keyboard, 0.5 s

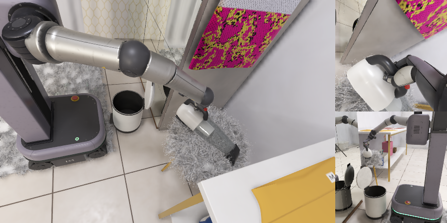R 280 599 493, 0 100 0, 57 0 82, 0, tips 13 31 104, 18 44 105, 4 36 99, -11 38 99. Camera 1197, 18 79 59, 97 -23 0

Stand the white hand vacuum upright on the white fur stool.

> z30 thumb 0 -26 2 index 1 23 1 middle 0 22 6 ring -3 23 3
